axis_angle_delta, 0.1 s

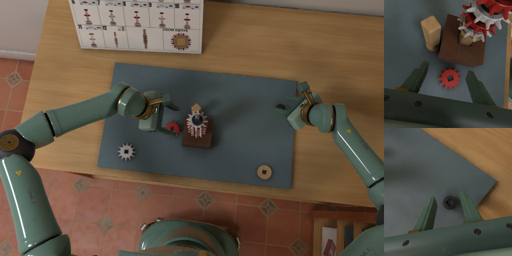R 618 -247 58, 36 43 -82, 79 -62 2, 43. L 519 91 73, 0 -58 -82, -100 -1 2, 70. Base. Camera 274 -21 1125, 21 5 -98, 13 -99 -2

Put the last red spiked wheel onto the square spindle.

right position: 0.0 0.0 0.0
left position: -0.1 0.0 -1.2; rotation: 0.08 -0.36 -0.93 1.4
